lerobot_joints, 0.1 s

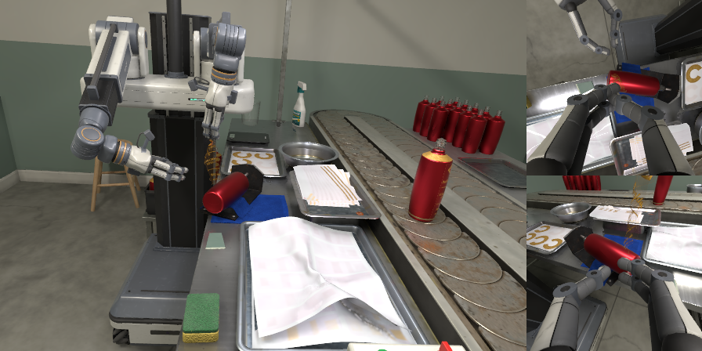R joints -8 64 94 62 -91 -30, 423 99 153, -34 85 -40, 92 38 1, 10, tips 0 -14 146, 12 13 147, -12 13 146. L joints 8 94 16 9 -104 -21, 443 192 271, -16 -17 -97, -96 25 11, 0, tips 0 -1 143, 12 0 146, -12 5 143. Torso joints 712. Camera 1325 284 529, -92 5 -38, 3 100 7
{"right_j1.pos": -7.7, "right_j2.pos": 63.5, "right_j3.pos": 94.2, "right_j4.pos": 62.4, "right_j5.pos": -91.3, "right_j6.pos": -30.4, "right_grip.pos": 8, "right_thumb_x.pos": 0.0, "right_thumb_y.pos": -13.7, "right_thumb_z.pos": 145.6, "right_index_x.pos": 11.5, "right_index_y.pos": 12.7, "right_index_z.pos": 146.7, "right_middle_x.pos": -11.5, "right_middle_y.pos": 13.4, "right_middle_z.pos": 146.5, "left_j1.pos": 8.4, "left_j2.pos": 93.7, "left_j3.pos": 15.7, "left_j4.pos": 8.6, "left_j5.pos": -104.0, "left_j6.pos": -20.9, "left_grip.pos": 0, "left_thumb_x.pos": 0.0, "left_thumb_y.pos": -1.2, "left_thumb_z.pos": 142.9, "left_index_x.pos": 11.5, "left_index_y.pos": 0.0, "left_index_z.pos": 146.1, "left_middle_x.pos": -11.5, "left_middle_y.pos": 5.0, "left_middle_z.pos": 143.4, "t1.pos": 711.7}

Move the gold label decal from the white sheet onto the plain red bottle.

{"right_j1.pos": -7.7, "right_j2.pos": 63.5, "right_j3.pos": 94.2, "right_j4.pos": 62.4, "right_j5.pos": -91.3, "right_j6.pos": -30.4, "right_grip.pos": 8, "right_thumb_x.pos": 0.0, "right_thumb_y.pos": -14.0, "right_thumb_z.pos": 145.7, "right_index_x.pos": 11.5, "right_index_y.pos": 13.0, "right_index_z.pos": 147.0, "right_middle_x.pos": -11.5, "right_middle_y.pos": 14.3, "right_middle_z.pos": 147.0, "left_j1.pos": 8.7, "left_j2.pos": 91.5, "left_j3.pos": 13.1, "left_j4.pos": 8.7, "left_j5.pos": -102.5, "left_j6.pos": -21.5, "left_grip.pos": 0, "left_thumb_x.pos": 0.0, "left_thumb_y.pos": -25.0, "left_thumb_z.pos": 125.7, "left_index_x.pos": 11.5, "left_index_y.pos": 23.5, "left_index_z.pos": 131.9, "left_middle_x.pos": -11.5, "left_middle_y.pos": 21.1, "left_middle_z.pos": 133.1, "t1.pos": 711.7}
